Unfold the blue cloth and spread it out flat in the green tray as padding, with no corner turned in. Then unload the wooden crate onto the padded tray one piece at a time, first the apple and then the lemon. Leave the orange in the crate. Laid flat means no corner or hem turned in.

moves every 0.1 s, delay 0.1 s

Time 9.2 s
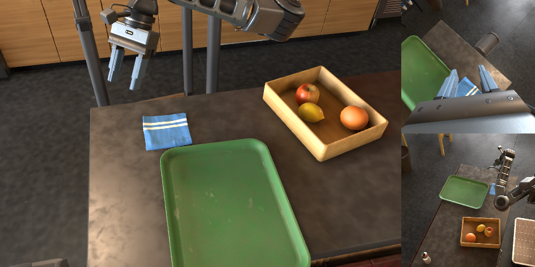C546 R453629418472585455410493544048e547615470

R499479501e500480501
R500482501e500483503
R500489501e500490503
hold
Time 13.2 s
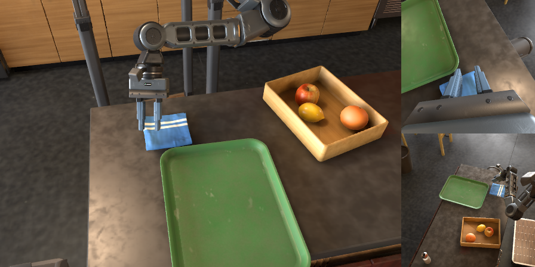C546 R464669419498581441400500503030e545627493

hold
R499503500
R500508500
R500515501
R500520501
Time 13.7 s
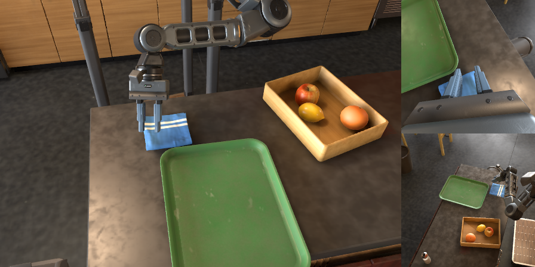C546 R464672419498581441400500503030e545628494

R500518500
R500512500
R500505501
hold
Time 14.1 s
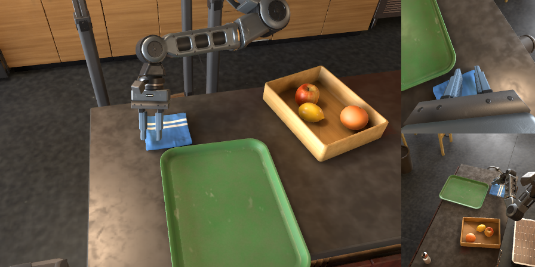C546 R464679419498581441400500503030e544629495

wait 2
R499499501
R499500501
R499501501
R499501500
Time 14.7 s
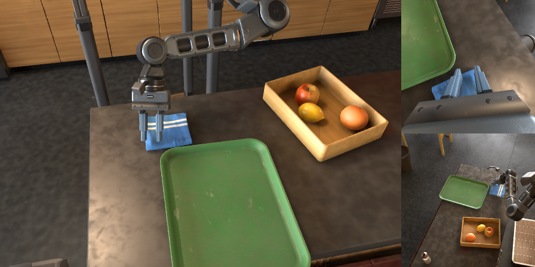C546 R464679419498581441400500503030e544629496

R499501500
R499501501
hold
R499500501
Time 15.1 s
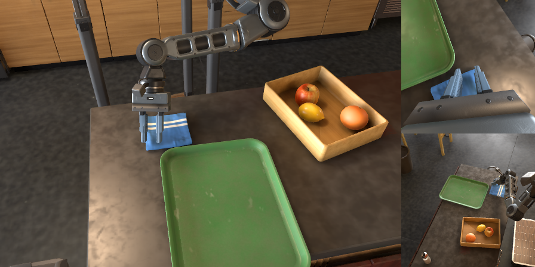C546 R464680419498581441400500503030e544630496

R499501501
R499501501
R500501501
R500501500
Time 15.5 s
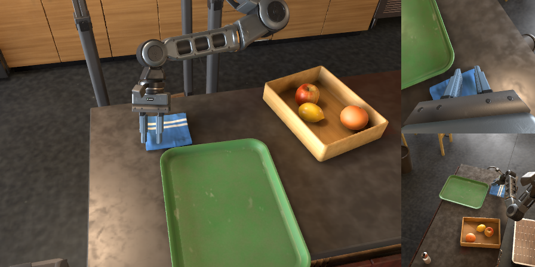C546 R464681419498581441400500503030e544630496

R500501500
R499501501
R499501501
R499501501
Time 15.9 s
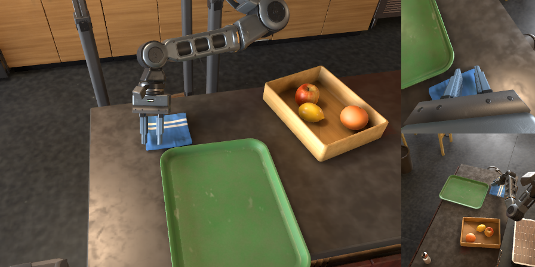C546 R464682419498581441400500503030e544630496

R499501501
R499501501
R500501500
R500501500
